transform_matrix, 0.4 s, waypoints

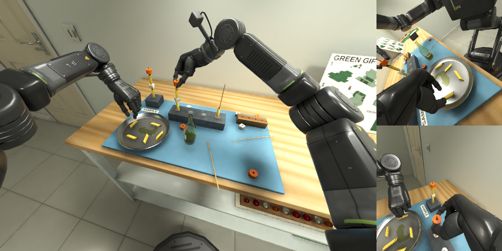R 628 -39 189, -17 52 -84, 95 31 0, 13, tips 16 26 125, 15 65 126, 6 44 69, -10 41 62, -21 40 56. L 592 160 69, -6 4 -100, 49 87 0, 9, tips 15 -29 124, 15 -64 125, 7 -44 74, -9 -40 66, -21 -39 60. Base. Head -8 35. Camera 165 -12 406, 70 -11 -70, -14 -99 2
right matrix: -0.259 0.951 -0.168 0.628 0.797 0.309 0.519 -0.039 0.545 0.000 -0.838 0.189; gripper: 0.013; thumb: 0.016 0.026 0.125; index: 0.015 0.065 0.126; middle: 0.006 0.044 0.069; ring: -0.010 0.041 0.062; little: -0.021 0.040 0.056
left matrix: -0.868 0.494 -0.056 0.592 0.492 0.870 0.035 0.160 0.067 0.003 -0.998 0.069; gripper: 0.009; thumb: 0.015 -0.029 0.124; index: 0.015 -0.064 0.125; middle: 0.007 -0.044 0.074; ring: -0.009 -0.040 0.066; little: -0.021 -0.039 0.060
base: 0.000 0.000 0.000
head: -0.138 0.611

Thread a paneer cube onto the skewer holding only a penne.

right matrix: -0.302 0.937 -0.177 0.640 0.792 0.349 0.501 -0.062 0.532 0.011 -0.847 0.200; gripper: 0.021; thumb: 0.015 0.023 0.125; index: 0.015 0.072 0.126; middle: 0.006 0.044 0.071; ring: -0.010 0.041 0.064; little: -0.021 0.040 0.058
left matrix: -0.868 0.494 -0.057 0.593 0.492 0.870 0.037 0.160 0.067 0.004 -0.998 0.069; middle: 0.007 -0.043 0.073
